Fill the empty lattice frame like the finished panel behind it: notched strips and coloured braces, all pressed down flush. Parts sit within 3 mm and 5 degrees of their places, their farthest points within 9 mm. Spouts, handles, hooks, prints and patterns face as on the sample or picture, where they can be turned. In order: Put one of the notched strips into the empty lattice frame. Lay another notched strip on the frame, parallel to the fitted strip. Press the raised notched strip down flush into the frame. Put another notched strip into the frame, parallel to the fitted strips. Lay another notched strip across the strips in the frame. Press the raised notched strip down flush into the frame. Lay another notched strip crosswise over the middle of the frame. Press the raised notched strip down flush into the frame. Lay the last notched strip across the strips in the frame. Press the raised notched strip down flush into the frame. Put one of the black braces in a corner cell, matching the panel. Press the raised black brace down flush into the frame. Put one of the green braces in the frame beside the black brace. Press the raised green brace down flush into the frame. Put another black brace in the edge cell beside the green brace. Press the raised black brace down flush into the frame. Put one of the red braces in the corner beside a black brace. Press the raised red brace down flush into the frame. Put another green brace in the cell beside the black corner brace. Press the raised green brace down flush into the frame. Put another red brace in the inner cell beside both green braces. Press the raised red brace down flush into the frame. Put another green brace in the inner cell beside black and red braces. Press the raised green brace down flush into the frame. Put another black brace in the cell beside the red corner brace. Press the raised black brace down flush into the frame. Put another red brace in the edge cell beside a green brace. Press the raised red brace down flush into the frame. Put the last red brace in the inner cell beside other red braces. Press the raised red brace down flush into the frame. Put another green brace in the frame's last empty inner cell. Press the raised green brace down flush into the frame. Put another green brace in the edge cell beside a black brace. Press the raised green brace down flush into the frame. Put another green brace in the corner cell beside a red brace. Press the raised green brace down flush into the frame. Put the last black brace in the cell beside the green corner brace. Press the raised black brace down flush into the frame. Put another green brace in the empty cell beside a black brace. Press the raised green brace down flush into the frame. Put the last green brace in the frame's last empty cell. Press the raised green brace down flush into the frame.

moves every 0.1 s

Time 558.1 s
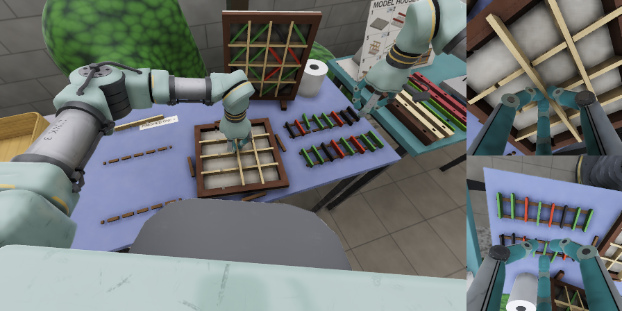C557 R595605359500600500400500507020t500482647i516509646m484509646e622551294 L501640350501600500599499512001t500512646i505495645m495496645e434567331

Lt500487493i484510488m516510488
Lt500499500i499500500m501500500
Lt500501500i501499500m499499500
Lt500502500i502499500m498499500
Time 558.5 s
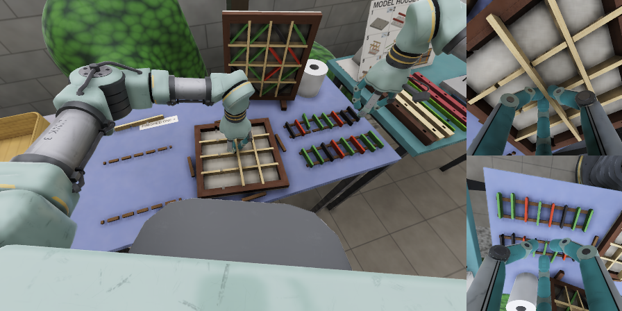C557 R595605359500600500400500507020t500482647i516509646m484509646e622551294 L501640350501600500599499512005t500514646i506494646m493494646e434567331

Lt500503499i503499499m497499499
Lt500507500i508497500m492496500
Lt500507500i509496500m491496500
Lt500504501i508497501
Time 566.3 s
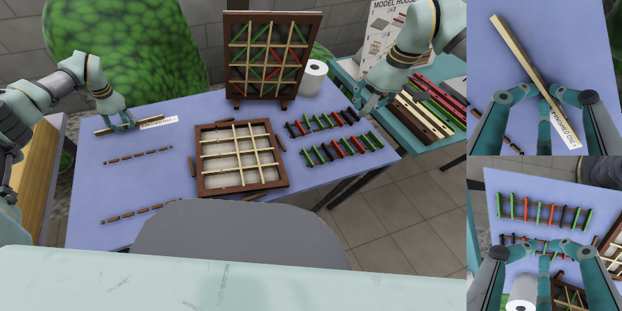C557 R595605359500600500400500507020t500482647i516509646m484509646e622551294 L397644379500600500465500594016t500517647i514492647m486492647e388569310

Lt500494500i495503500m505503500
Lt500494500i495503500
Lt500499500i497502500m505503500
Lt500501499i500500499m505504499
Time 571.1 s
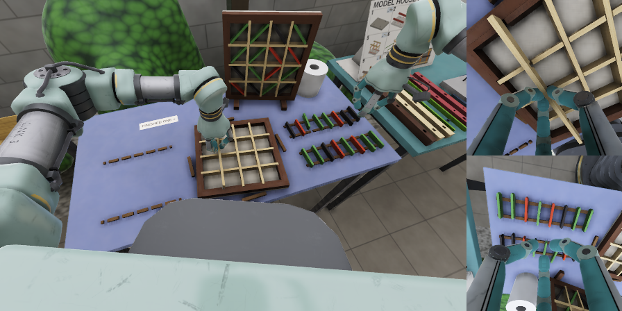C557 R595605359500600500400500507020t500482647i516509646m484509646e622551294 L486636348504600499599496513001t500512646i505495645m495495646e417565327

L497505500
L498504499
L499503499
L499503499
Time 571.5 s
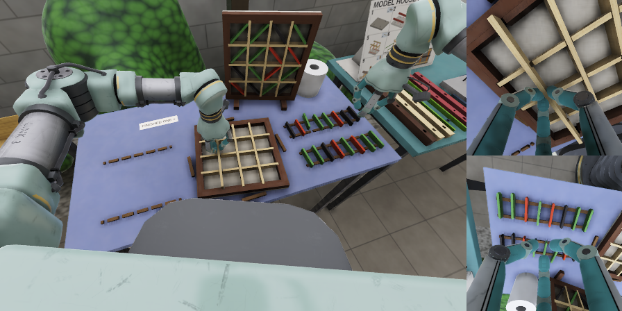C557 R595605359500600500400500507020t500482647i516509646m484509646e622551294 L485638348503600499599497511001t500512646i505495645m495495646e418566327

L499503499
L499503499
L499503499
hold
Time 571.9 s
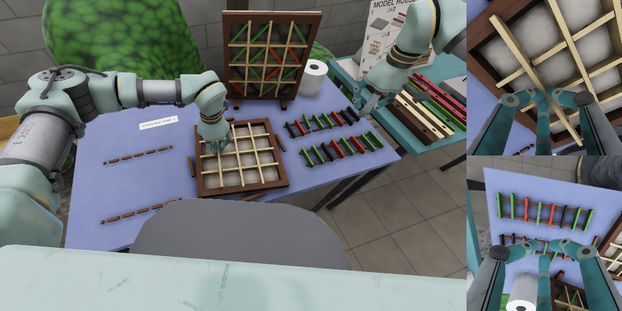C557 R595605359500600500400500507020t500482647i516509646m484509646e622551294 L485639348503600499599497511001t500512646i505495645m495495646e418567327

hold
hold
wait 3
L501499499501498500500
L502499499
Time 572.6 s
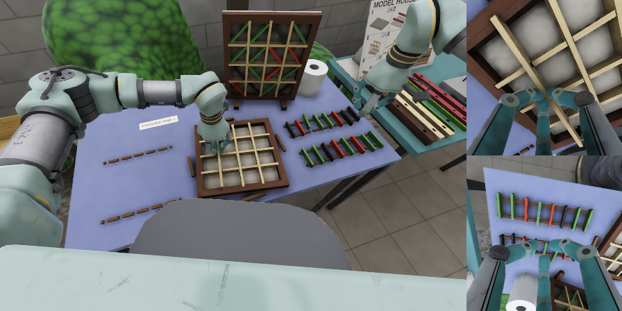C557 R595605359500600500400500507020t500482647i516509646m484509646e622551294 L485639348503600499599497512001t500512646i505495645m495495646e418567327

L502499499501498500500
hold
hold
Lt500473483
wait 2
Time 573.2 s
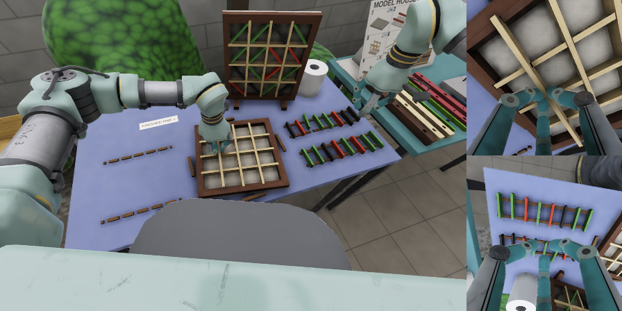C557 R595605359500600500400500507020t500482647i516509646m484509646e622551294 L486640348502600500599498513001t500512646i505495645m495495646e418567327

L499499499t500486493i484510489m516511488
Lt500501500i499500500m501500500
Lt500501500i501499500m499499500
Lt500502500i502499500m498499500
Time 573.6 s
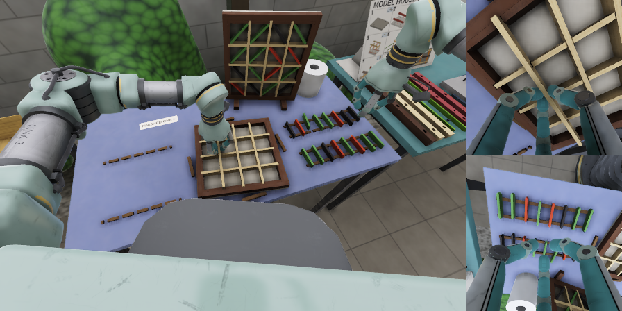C557 R595605359500600500400500507020t500482647i516509646m484509646e622551294 L486640348503600500599497513006t500514647i507493646m493494647e418567327

Lt500503499i503499499m497499499
Lt500507499i507497500m491496499
Lt500507500i509497501m490496500
Lt500503500
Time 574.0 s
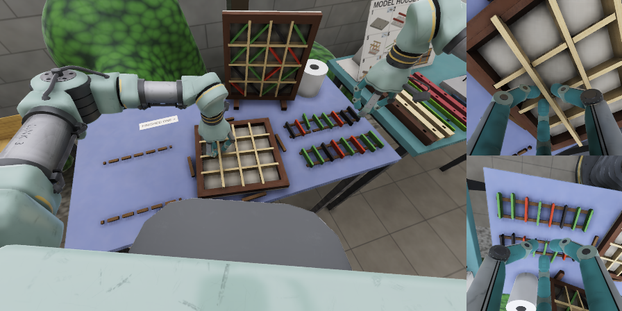C557 R595605359500600500400500507020t500482647i516509646m484509646e622551294 L486640348503600500599497513020t500521646i514491646m486491646e418567327

Lm495499501
hold
L499497499i501500500m497500501
L498495499i501500500
L498491499
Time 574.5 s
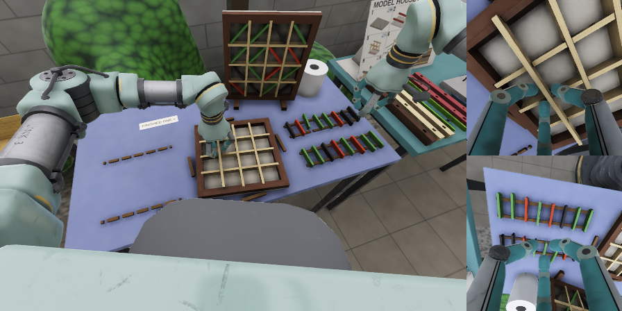C557 R595605359500600500400500507020t500482647i516509646m484509646e622551294 L486639348503600500599497513024t500520646i517490646m482490647e418567327

L498488499m500500501
L501487498500500499500m501500500
L504488495
L507493491500500498500
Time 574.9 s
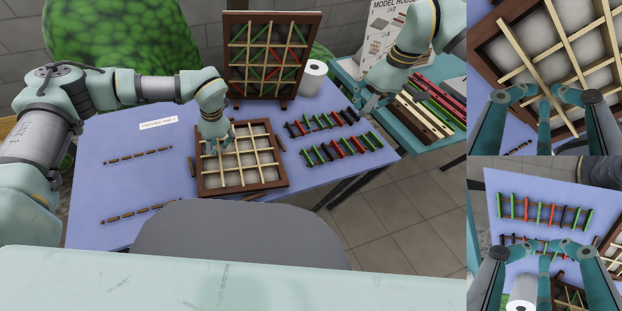C557 R595605359500600500400500507020t500482647i516509646m484509646e622551294 L486635348503600500599497513024t500520646i517490646m482490647e418565328

L508498489501500497500
L507503490
L504508494
L501510497
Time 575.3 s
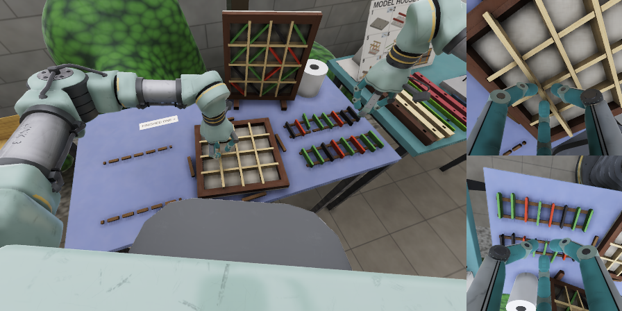C557 R595605359500600500400500507020t500482647i516509646m484509646e622551294 L489637345506600501599494513024t500520646i517490646m483490647e418566327

L500512498
L499512499
L499513499
L499511499
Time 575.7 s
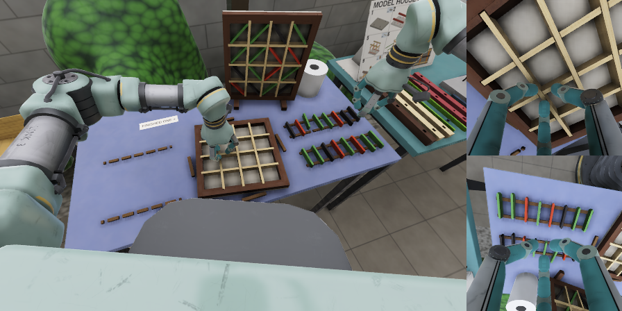C557 R595605360500600500400500507020t500482647i516509646m484509646e622551294 L489640345506600501599494513023t500520646i516490646m484491646e418568327

L499511499
Li502500501
Li502499502m497499502
Li503498503m497498503
Lm496498503
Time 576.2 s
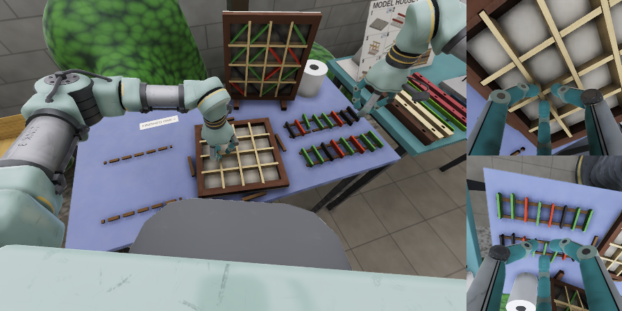C557 R595605360500600500400500507020t500482647i516509646m484509646e622552295 L489640346506600501599494513021t500520646i515491645m484491645e419569328

Lt500500501i504498504m496498504
Li505497504
R499499499 L499509498i506497504m496498504
R497499496 L499504498
R495499490 L499496498i507497504
R491498481 L497483499i508497504m494497504
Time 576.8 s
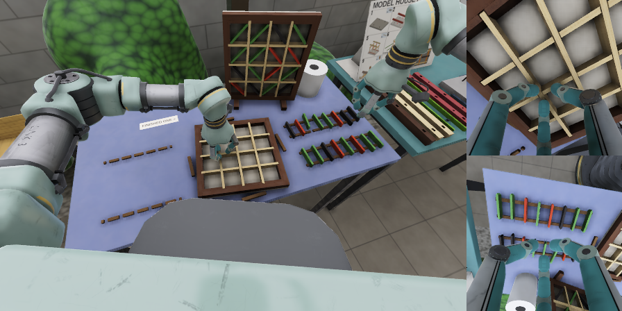C557 R594605359500600500400500507020t500482647i516509646m484509646e622552294 L489640346505600501599495513021t500520647i515491646m485490646e419568328

R487498471 L494470498t500498500i503499502m498499502
R483497462 L485458497i499501499m501501499
R481498457 L474454494i496502498m503502498
R480498456 L460454493500499501500m503502498
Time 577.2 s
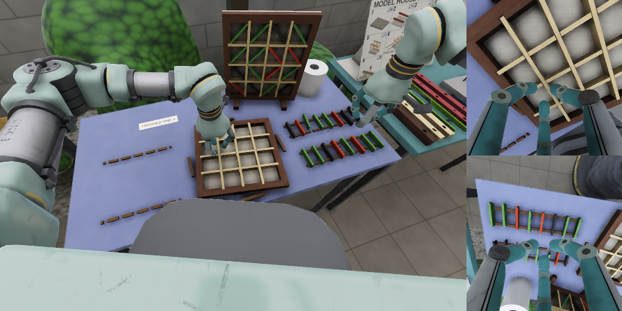C557 R590605348500600500400500507020t500482647i516509646m484509646e627552288 L485629344506600501599494513023t500518647i518490648m483490647e414561327

R480498457 L450455493
R480500458 L444455493
R481502458 L442456492499500502500
R481508457 L442460491
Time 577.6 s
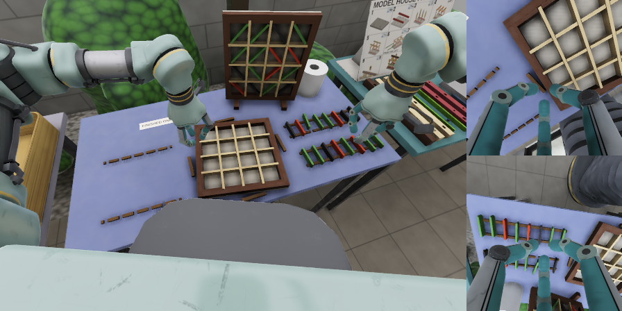C557 R584605335500600500400500507020t500482647i516509646m484509646e631554282 L469615343505600501599495514021t500518647i517491647m484491647e399551321

R481515457 L442466491
R482524458 L442477491499500502500
R483528461 L442488491
R486525469 L443495491500500502500
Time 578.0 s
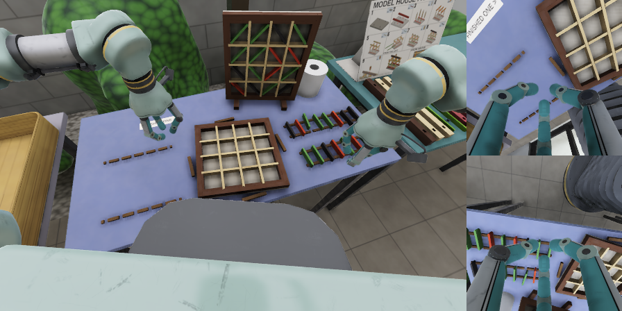C557 R578612321500600500400500507020t500482647i516509646m484509646e633559278 L450606340503600500599497514021t500518647i517491647m484491647e384544310

R489518478 L443498492500500502500
R494509487 L445499492
L448500492499500502500
L459499493
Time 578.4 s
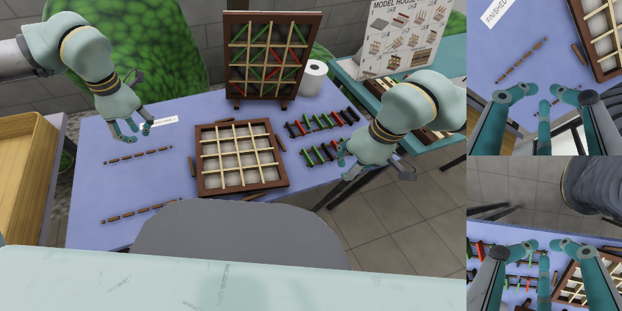C557 R575617316500600500400500507020t500482647i516509646m484509646e634562276 L432606338501600500599499514021t500518647i517491647m484491647e373544298

L471499495
L484499497
hold
hold
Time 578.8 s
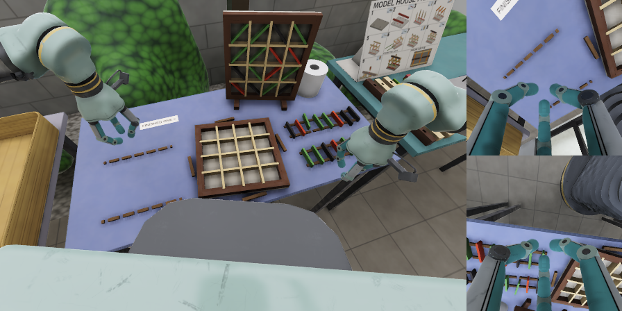C557 R576617316500600500400500507020t500482647i516509646m484509646e634562277 L424606337501600500599500514021t500518647i517491647m484491647e369544293

hold
R500499499
hold
R501500499
L501498499
hold
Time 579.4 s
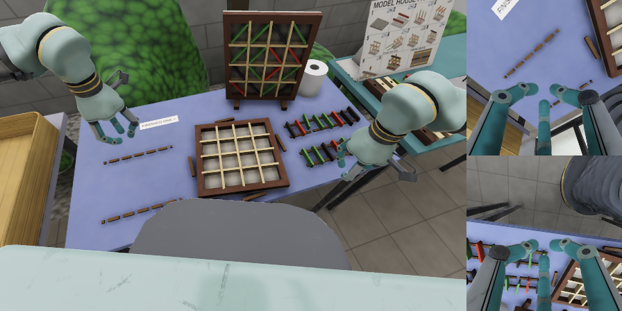C557 R576617316500600500400500507020t500482647i516509646m484509646e634562276 L424606337500600500599500514021t500518647i517491647m484491647e369544293

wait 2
L500499499
R500499499
B500500501
B501496509
B502488524
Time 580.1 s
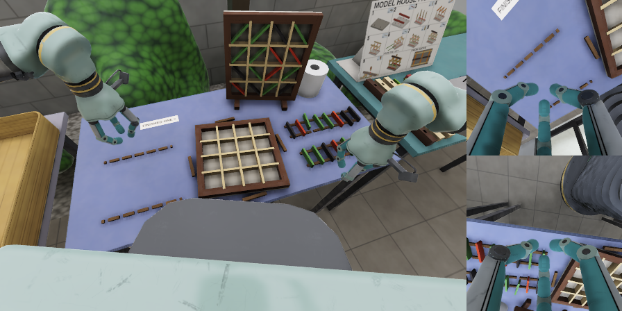C557 R576617316500600500400500507020t500482647i516509646m484509646e634562276 L425606337500600500599500514021t500518647i517491647m484491647e370544293

B503479542
B505473557
B506468566
B507466570
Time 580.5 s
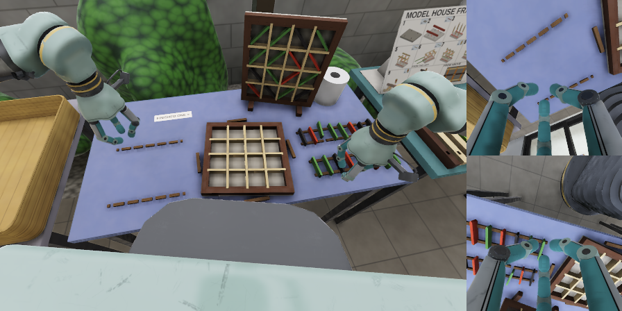C557 R576617316500600500400500507020t500482647i516509646m484509646e634562276 L425606337500600500599500514021t500518647i517491647m484491647e370544294

B507467569
B506471563
B505476551
B503483535
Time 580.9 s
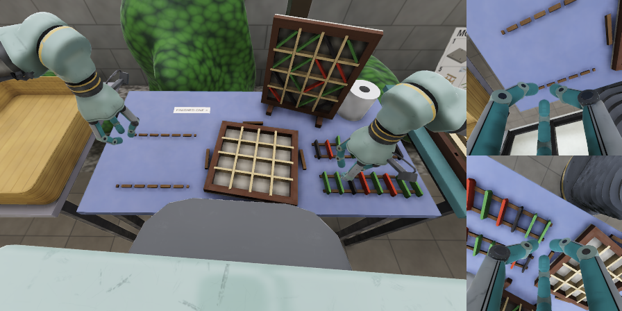C557 R575618316500600500400500507020t500482647i516509646m484509646e633562276 L424606337500600500599500514021t500518647i517491647m484491647e369544293

B502492517
hold
hold
hold
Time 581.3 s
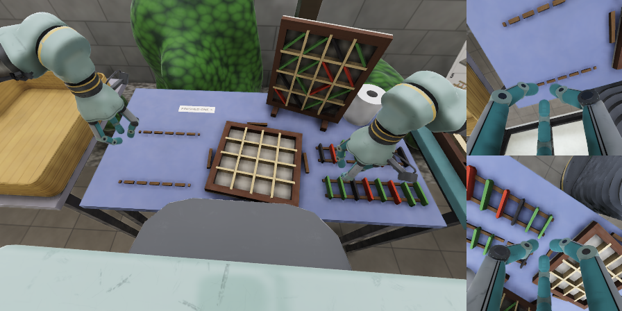C557 R576617316500600500400500507020t500482647i516509646m484509646e634562276 L424606337500600500599500514021t500518647i517491647m484491647e369544293

hold
hold
R502500505
R501501512
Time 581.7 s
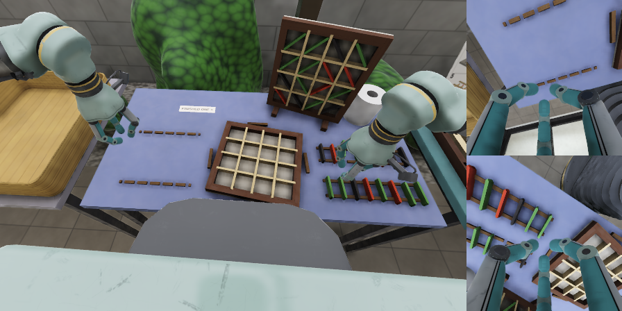C557 R576617316500600500400500507020t500482647i516509646m484509646e634562276 L424606337500600500599500514021t500518647i517491647m484491647e369544293

R501506526
R501513538
R501524548
R502534553
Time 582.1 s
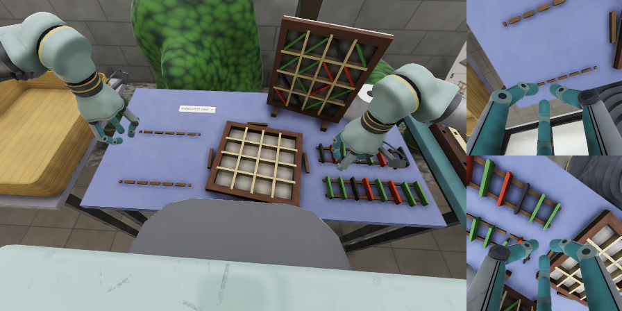C557 R576621327500600499400500507020t500482647i516509646m484509646e630564282 L424606337500600500599500514021t500518647i517491647m484491647e370544293

R503540553
R503541550
R502534540
R501525528
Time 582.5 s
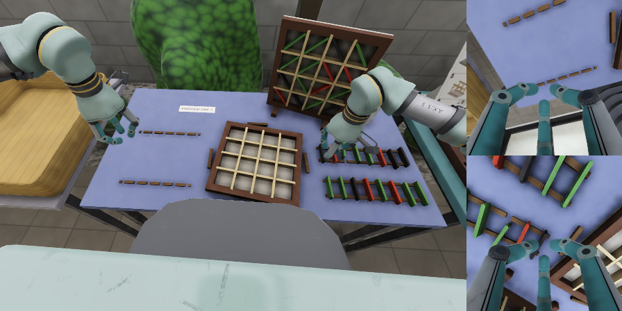C557 R577634343500600499400500507020t500482647i516509646m484509646e623570290 L424606337500600500599500514021t500518647i517491647m484491647e369544293

R501514515
hold
hold
hold
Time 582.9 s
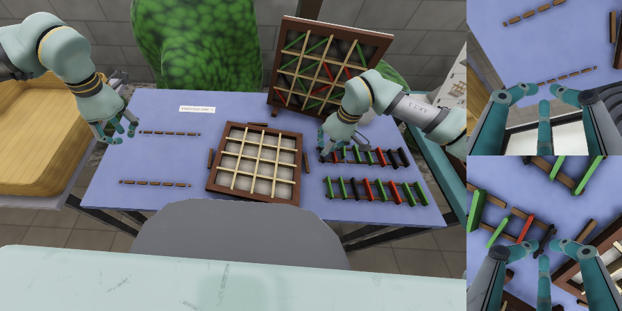C557 R577638348500600500400500507020t500482647i516509646m484509646e620572292 L424606337500600500599500514021t500518647i517491647m484491647e369544293

hold
R499502500
R497507501501499500500
R497512501
R498514501
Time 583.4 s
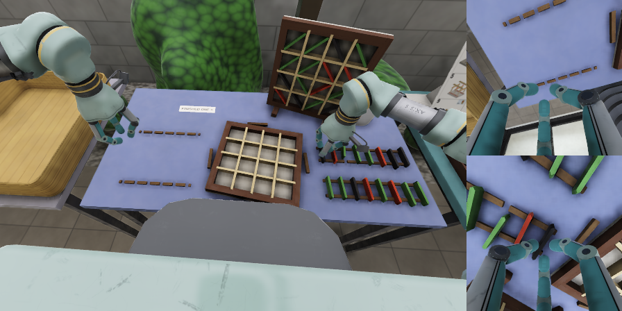C557 R577640348500600500400500506020t500482647i516509646m484509646e620574292 L424606337500600500599500514021t500518647i517491647m484491647e369544293

R500513500
R500510499
hold
hold
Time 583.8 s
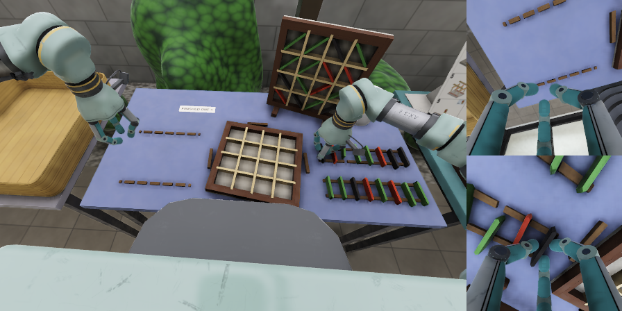C557 R577644348500600500400500506020t500482647i516509646m484509646e619576292 L424606337500600500599500514021t500518647i517491647m484491647e369544293

hold
Rt500505500i497499501m503499501
Ri496498501m504498501
Rt500506500i496498500m504498500
